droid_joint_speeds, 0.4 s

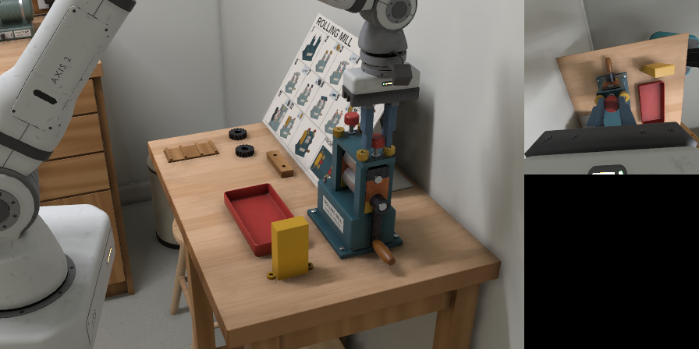R joints -15 31 85 0 64 94, 628 148 1071, 0 0 -100, -98 -18 0, 24. Torso joints 528. Base. Camera 396 -794 1551, 4 87 -49, 100 -6 -3

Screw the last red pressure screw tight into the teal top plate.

[0.00, 0.00, 0.00, 0.00, 0.00, 0.01, 0.64, 0.000, 0.000, 0.000, 0.000]
